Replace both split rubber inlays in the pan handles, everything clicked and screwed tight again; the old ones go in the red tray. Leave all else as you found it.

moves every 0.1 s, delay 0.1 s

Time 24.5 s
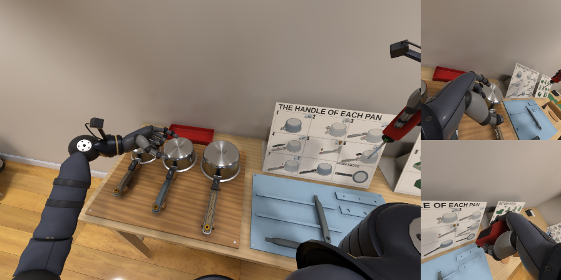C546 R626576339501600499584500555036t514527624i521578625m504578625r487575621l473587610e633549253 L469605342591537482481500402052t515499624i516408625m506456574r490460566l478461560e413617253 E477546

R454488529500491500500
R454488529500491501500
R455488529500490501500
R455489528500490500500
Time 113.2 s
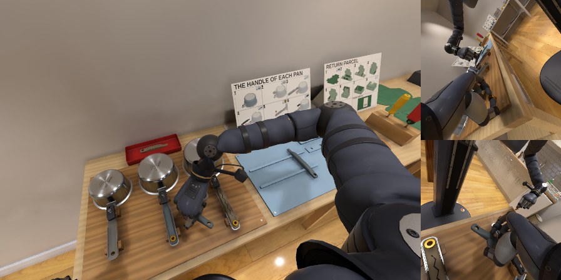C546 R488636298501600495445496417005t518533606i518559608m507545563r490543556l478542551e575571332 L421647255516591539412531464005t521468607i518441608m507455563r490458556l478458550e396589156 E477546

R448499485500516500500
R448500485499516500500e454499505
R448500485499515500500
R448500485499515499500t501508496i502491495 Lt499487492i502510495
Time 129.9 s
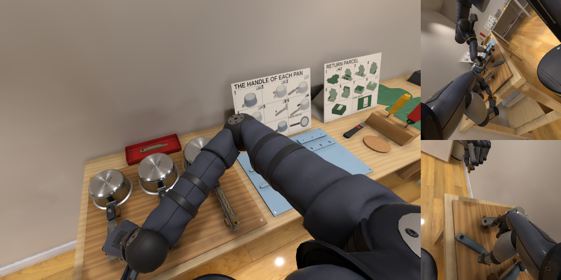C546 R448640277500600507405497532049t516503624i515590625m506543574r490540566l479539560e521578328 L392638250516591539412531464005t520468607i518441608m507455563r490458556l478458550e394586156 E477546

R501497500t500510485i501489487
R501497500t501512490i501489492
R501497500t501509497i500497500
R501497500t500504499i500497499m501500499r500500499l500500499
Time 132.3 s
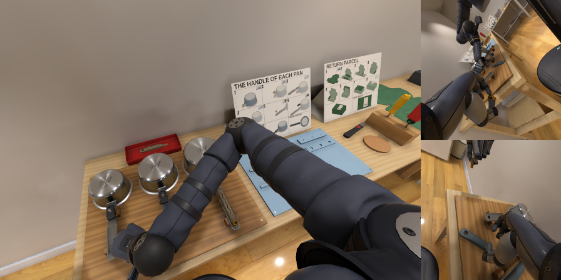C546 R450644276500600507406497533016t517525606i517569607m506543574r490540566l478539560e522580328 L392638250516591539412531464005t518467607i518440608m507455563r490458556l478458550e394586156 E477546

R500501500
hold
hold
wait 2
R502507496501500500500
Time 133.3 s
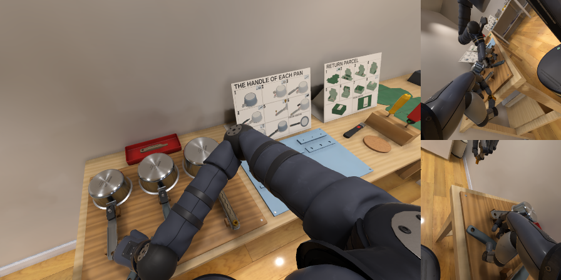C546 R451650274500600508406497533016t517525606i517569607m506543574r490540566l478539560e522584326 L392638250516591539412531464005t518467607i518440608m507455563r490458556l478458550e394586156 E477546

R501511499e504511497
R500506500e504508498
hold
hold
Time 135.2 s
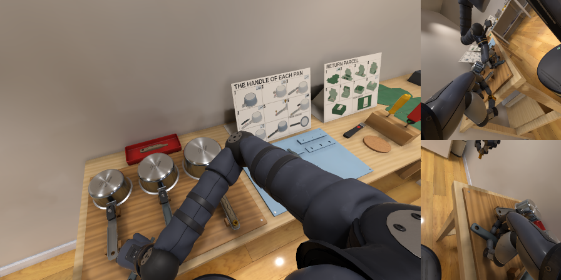C546 R451654273500600508406497534006t518531606i519560608m506543571r490540563l479539557e523589325 L392638250516591539412531464005t518467607i518440608m507455563r490458556l478458550e394586156 E477546

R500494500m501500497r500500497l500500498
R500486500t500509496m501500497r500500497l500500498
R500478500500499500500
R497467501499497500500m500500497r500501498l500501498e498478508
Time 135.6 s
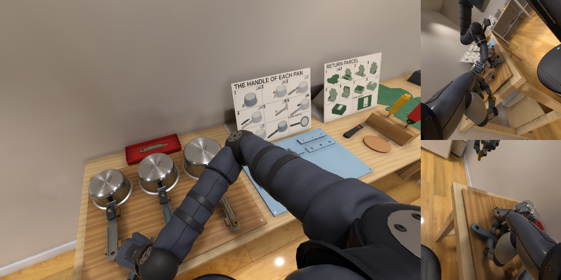C546 R451652273500600508406497534004t518533606i519560608m507543567r490540559l479540554e523588325 L392638250516591539412531464005t518467607i518440608m507455563r490458556l478458550e394586156 E477546

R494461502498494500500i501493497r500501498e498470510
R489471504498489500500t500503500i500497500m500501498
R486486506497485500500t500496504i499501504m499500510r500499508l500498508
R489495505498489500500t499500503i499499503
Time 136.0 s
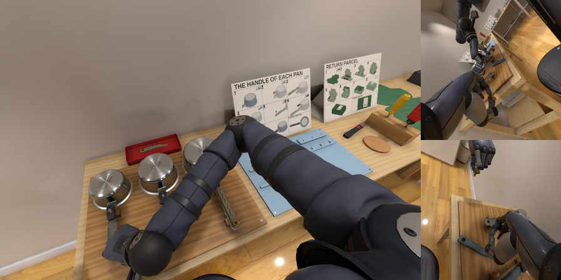C546 R448638274499600506403498525000t518540603i520552605m507543564r490541557l479541552e522578329 L392638250516591539412531464005t518467607i518440608m507455563r490458556l478458550e394586157 E477546

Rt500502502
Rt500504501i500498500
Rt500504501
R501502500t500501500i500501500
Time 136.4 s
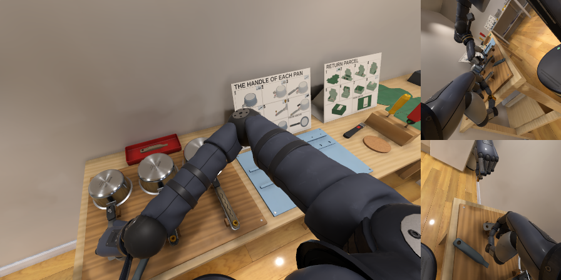C546 R446637275499600504401498515000t518540606i519553608m506543574r490540565l478539560e523575330 L392638250516591539412531464005t518467607i518440608m507455563r490458556l478458550e394586156 E477546

R503505501501501500500t500493502i499508500
R504508501501502500500t500487500i499514499
R505508501501502500500t499485499i498513499
R505508501501502500500t500490499
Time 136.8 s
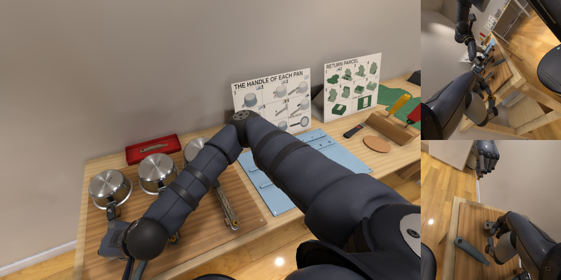C546 R446639275499600505401498516002t517535608i518560608m506543574r490540566l478539560e524577330 L392638250516591539412531464005t518467607i518440608m507455563r490458556l478458550e394586156 E477546

R504508501t500495499i499503500 Lt500489494i502512492
R504507501501501500500
R503506501501502500500
R503506500
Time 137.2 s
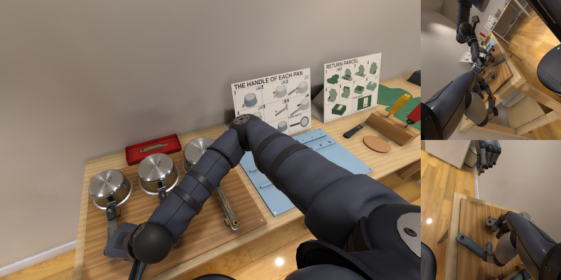C546 R448642276499600506402498518015t517525606i517568608m506543574r490540566l478539560e525579329 L392638250516591539412531464005t518468607i518440608m507455563r490458556l478458550e394586156 E477546

R503506501500501500500
R503506501501501500500
R503506501501501500500
R502504500
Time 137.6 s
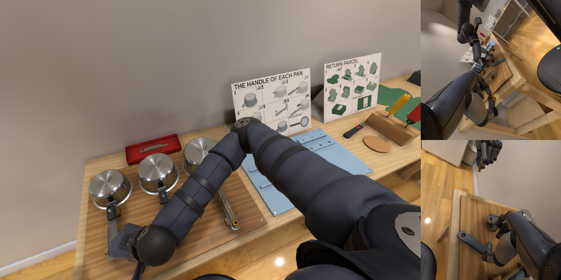C546 R449645276499600507402498520016t517525606i517568608m506543574r490540566l478539560e526581329 L392638250516591539412531464005t518468607i518441608m507455563r490458556l478458550e394586157 E477546

R501501500500501500500
hold
hold
hold
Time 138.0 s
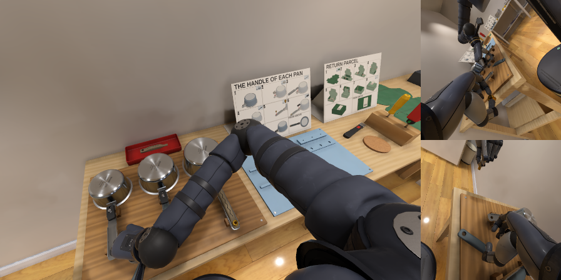C546 R450646276499600507402497522016t517525606i517568608m506543574r490540566l478539560e526582329 L392638250516591539412531464005t518468607i518441608m507455563r490458556l478458550e394586157 E477546

R505508495500502500500
R509515490500504500500e498514494
R509518490500504500500e498515493
R505517494500503500500e500513494
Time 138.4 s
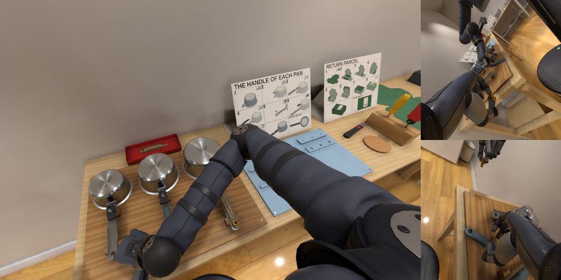C546 R452650274499600507403497525016t517525606i517568608m506543574r490540566l478539560e526585328 L392638250516591539412531464005t518468607i518441608m507455563r490458556l478458550e393586156 E477546

R503515498e501510496
R501511499
R500508500
R500506500
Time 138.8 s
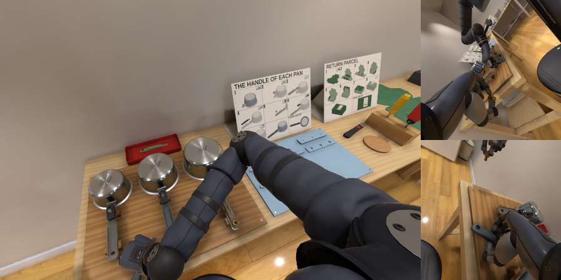C546 R453655273500600507404498527016t517525606i517568608m506543574r490540566l478539560e526590326 L392638250516591539412531464005t518468607i518441608m507455563r490458556l478458550e394586156 E477546

hold
hold
Rt500500501
hold
Ri500501501
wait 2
R501500500t500505501i500496501
R501497500
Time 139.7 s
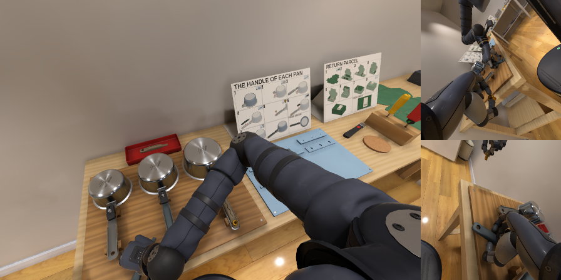C546 R453656273499600507404497527015t517526606i517568607m506543574r490540566l478539560e526590325 L392638250516591539412531464005t518468607i518441608m507455563r490458556l478458550e393586157 E477546

R501497500i501495500
R500498500i501494500
Ri501494500
Rt500501500i500495500
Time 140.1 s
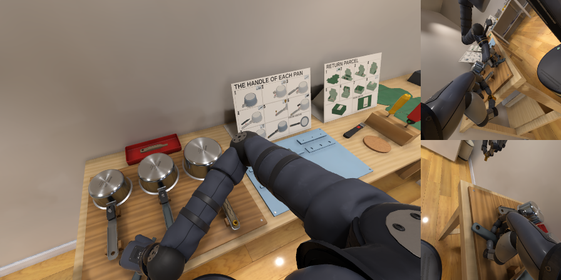C546 R453655272500600507404498527008t517530607i518563608m506543574r490540566l478539560e526590326 L392638250516591539412531464005t518468607i518441608m507455563r490458556l478458550e393586156 E477546

Rt500499499i500498499
Rt501503497i501496497m500500498r500501499l500501498
Rt501507496i501493495m501500497r500500497l501500497
Rt501508497i501493496m501500497l501501497
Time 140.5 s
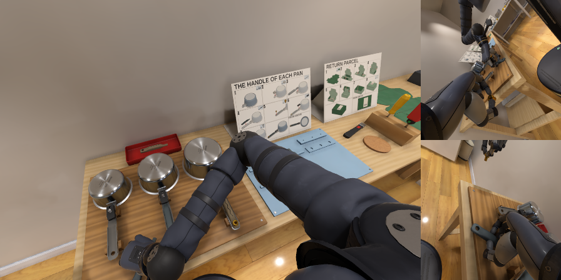C546 R453655272500600507404498527007t517530606i518561608m506543573r490540565l478539559e526590326 L392638250516591539412531464005t518468607i518441608m507455563r490458556l478458550e394586156 E477546

Rt501509497i502490496m500500497r500500497l501501497
Rm500500497r500500497
Rt500509496m500500497l500500498
Rm500500497r500500497l500500498
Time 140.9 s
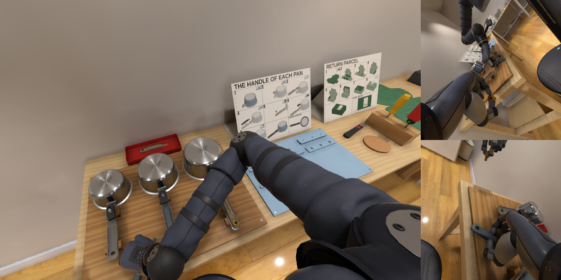C546 R453655272500600507404498527005t518531607i519559608m506543569r491540561l479540555e526590326 L392638250516591539412531464005t518468607i518441608m507455563r490458556l478458550e394586156 E477546

hold
R500497500i501491495m500500497r499501497l500501498
R500495500
R500494500m500500497l500501498
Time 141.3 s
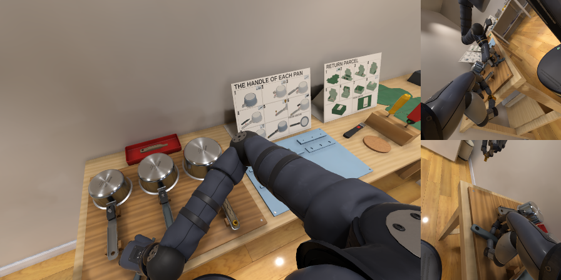C546 R453654272500600507404498527004t518532607i519559608m506543566r490541558l479541553e526590326 L392638250516591539412531464005t518468607i518441608m507455563r490458556l478458550e394586156 E477546

R500494500
Rm500501498r500501499
hold
hold
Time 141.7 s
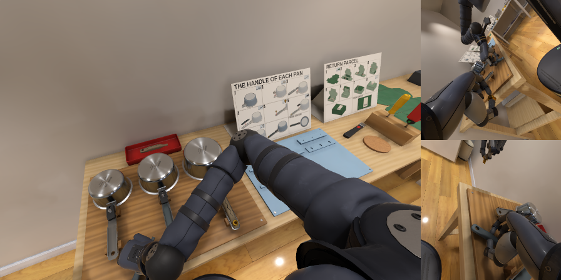C546 R453653272500600507404498527004t518533607i519559608m506544563r490542556l478541551e526589326 L392638250516591539412531464005t518468607i518441608m507455563r490458556l478458550e394586156 E477546

Rm500501500r500502499
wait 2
R500487500
R499473501500499500500e496482506
R493465503499494500500e497472510
R486465505497488500500e501467512
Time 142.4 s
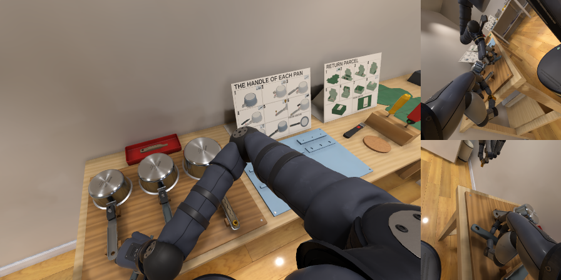C546 R453647273500600507404498526005t518533607i519559608m506545563r490543556l478541551e525586327 L392638250516591539412531464005t518468607i518441608m507455563r490458556l478458550e393586156 E477546

R481476507496484500500e503471510
R479489508496482500500e502476507
R479497508495482500500e500479505
R479498508495482499500
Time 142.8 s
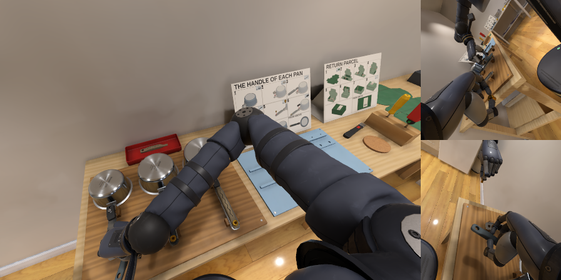C546 R446637275499600503400499505005t518533607i519559608m506545563r490543556l478541551e525574331 L392639250516591539412531464005t518468607i518441608m507455563r490458556l478458550e393586156 E477546

R479498507495482499500
R479498507495482500500
R480499508496482500500
R481501508496484500500
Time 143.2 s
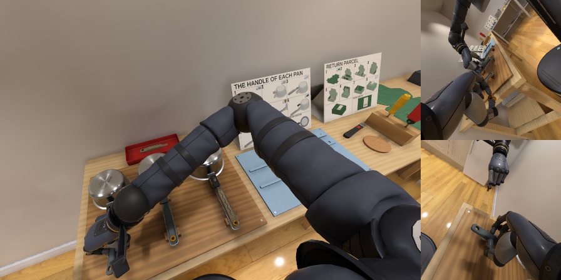C546 R437636278500600495402499479004t518533607i519559608m506545563r490543556l478541551e522564332 L392638250516591539412531464005t518468607i518441608m507455563r490458556l478458550e394586157 E477546

R486508505497490501500e488494495
R493514502498495501500e492505496
R498511501
R500504501500499500500
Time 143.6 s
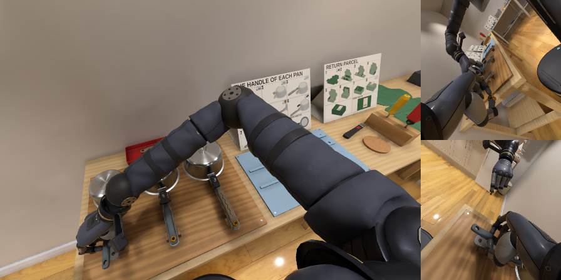C546 R431640280501600491407498463004t518533607i519559608m506545563r490543556l478541551e517560330 L393639250516591539412531464005t518468607i518441608m507455563r490458556l478458550e394586157 E477546

hold
hold
R501500500
hold
hold
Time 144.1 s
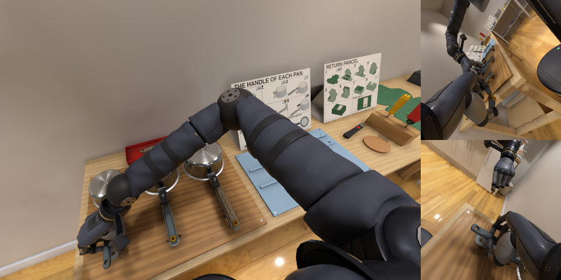C546 R431641280501600491407498462004t518533607i519559608m506545563r490543556l478541551e516561329 L392639250516591539412531464005t518468607i518441608m507455563r490458556l478458550e394586157 E477546

hold
R499508502499502499500
R497515505499503499500
R496514507499503499500
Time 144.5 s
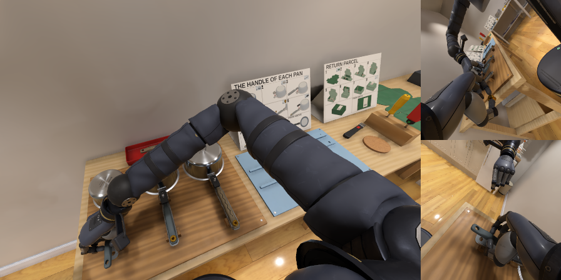C546 R430643281502600490407498464004t518533607i519559608m506545563r490543556l478541551e516562329 L392639250516591539412531464005t518468607i518441608m507455563r490458556l478458550e393586157 E477546

R496509509
R497504510501500500500
R497502510502500501500
R496501510503500501500
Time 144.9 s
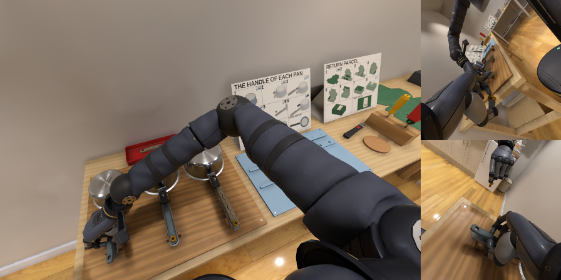C546 R429646284502600491406499465004t517533607i519559608m506545563r490543556l478541551e516565329 L392639250516591539412531464005t518468607i518441608m507455563r490458556l478458550e394586157 E477546

R496501509503500501500
R497501506503500502500 Lt500488493i502511494
R499501503503500502500
R500501501503500501500t501507496
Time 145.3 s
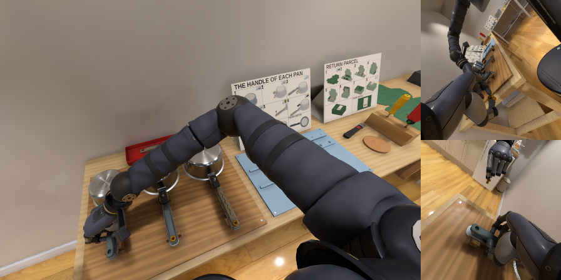C546 R427647288500600495406498465005t518533607i519560609m506545563r490543556l478541551e516565329 L393639250516591539412531464005t518468607i518440608m507455563r490458556l478458550e394586156 E477546

R500501500502500501500
R500501499502500501500e497497499
R501500499502500501500
R500500499502500501500
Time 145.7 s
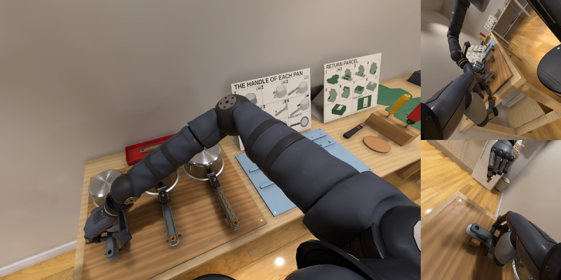C546 R427647288498600498406498465005t518533606i519560609m506545563r490543556l478541551e515564328 L392639250516591539412531464005t518468607i518440608m507455563r490458556l478458550e393586156 E477546

R500500500502500501500
R500500500503500501500
R501501500
R500501499502500501500
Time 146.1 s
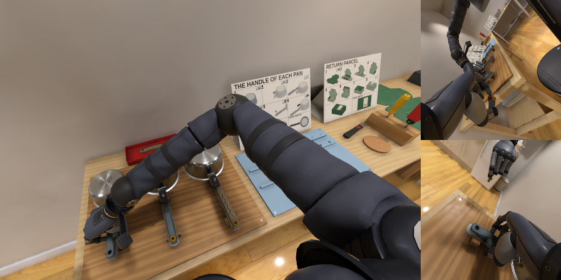C546 R427647288497600502406498465005t518532606i519560609m506545563r490543556l478541551e515564329 L392639250516591539412531464005t518468607i518440608m507455563r490458556l478458550e393586157 E477546

R500501499502500501500
hold
hold
Rt501505498i501492496
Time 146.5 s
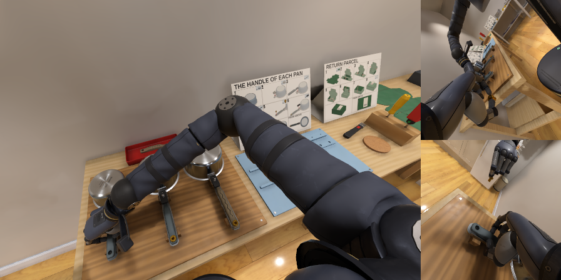C546 R427648288496600504406497465005t518532607i519560609m506545563r490543556l478541551e515565329 L392639250516591539412531464005t518468607i518440608m507455563r490458556l478458550e393586157 E477546

R500498501t500502499i500497498
R500493503501498500500t500499500i500501500
R500488505502497501500t500498500i500502500
R500491504t500496500i500503500
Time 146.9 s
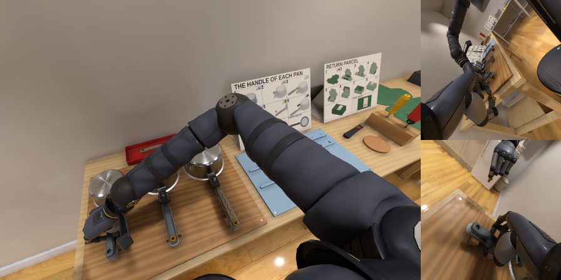C546 R427646289496600505407498464007t518531607i519561609m506545563r490543556l478541551e515564329 L392639250516591539412531464005t518468607i518440608m507455563r490458556l478458550e394586157 E477546

Rt500496501i500503499
R500500501t499499500i499504500m500499504r500500503l500499503
Ri499502499m500500506r500499504
Rm500500506r500496505l501497504
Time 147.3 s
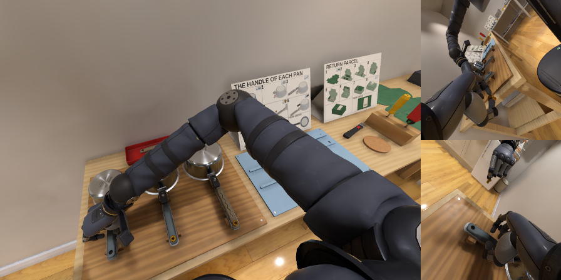C546 R427644290495600505407497463012t518528607i518565608m506544565r490543558l478541553e516562329 L392639250516591539412531464005t518468607i518440608m507455563r490458556l478458550e394586156 E477546

Rm500500506r500498505l501499505
Rm500499505r500500504
Rm500499504r500501503
Rt500504499i500496500r500500503l500500502
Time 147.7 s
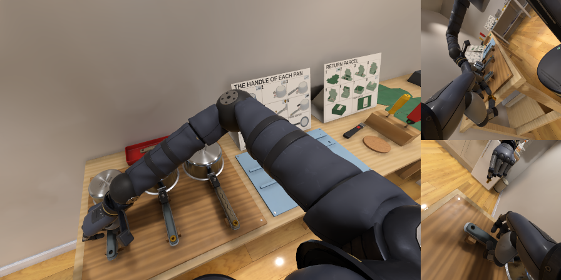C546 R427644290495600505407497463011t517529607i518565608m506544573r490541563l479539558e516562329 L392639250516591539412531464005t518468607i518440608m507455563r490458556l478458550e394586156 E477546

R500499500t500505499i500495500
hold
R499499501498500500500i501495500
R499500501496499501500i500495500e503506501
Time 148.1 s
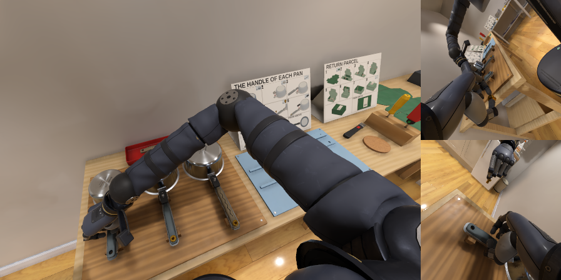C546 R427644290495600505407497463004t517533606i518561608m506543574r490541566l479539560e516562329 L392639250516591539412531464005t518468607i518440608m507455563r490458556l478458550e394586157 E477546

R499501502496499502500t500501500i500495500
R499501502497500502500t500502501i500495500e507511502
R499500501498500501500t501503501i501495500e504508501
R500501500t501503500i501495499e501504500
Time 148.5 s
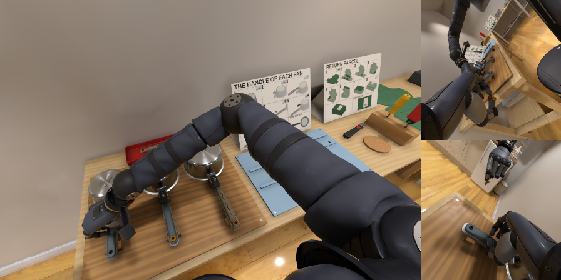C546 R426644290493600500408493462000t517535607i519555608m507543574r490541566l479539560e518564330 L392638250516591539412531464005t518468607i518440608m507455563r490458556l478458550e393586156 E477546

R500506499t500504500e499504499
R501511499i500498500e498508498
R501514500t500504500
R501515501
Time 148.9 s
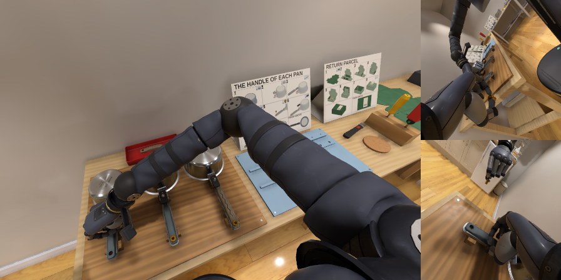C546 R426646290492600499408492462000t517538606i519551607m507543574r490541566l479539560e518567330 L392638250516591539412531464005t518468607i518440608m507455563r490458556l478458550e393586157 E477546

R501515501
R501514500
R501514500
hold
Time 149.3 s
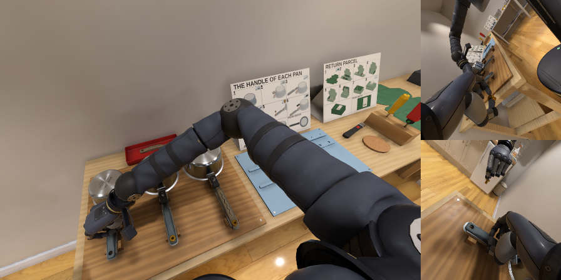C546 R425647290492600499408492462000t517539605i519552606m507543574r490541566l479539560e517568330 L392639250515591539412530464005t518468607i518440608m507455563r490458556l478458550e393586157 E477546

R501512500t500498502i499505502 L500500502
R501504500i499506502 L508500508498500501500
R501492500i499507502 L518500516496500502500
R500479500t501497503i499506502 L528499524495501504500
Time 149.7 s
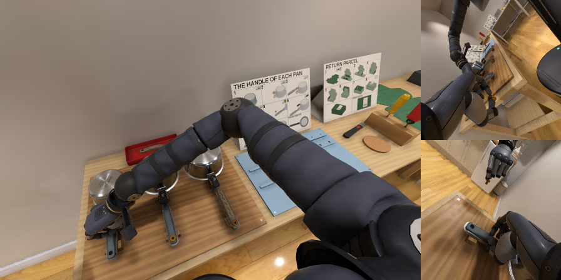C546 R426646290493600499408493462000t517539605i519556608m507543574r490541566l479539560e518567330 L395639252515592537411529464005t518468607i518440608m507455563r490458556l478458550e393586157 E477546

R504471501500500500500i500501500 L536497528494501505500e474482521
R521479505499500499500t500500499i500498500 L539497529493501505500e466473530
R536489510497500499500 L539498530494501504500e461466541
R537496511497500499500t500501499 L532498525495501503500e468471540
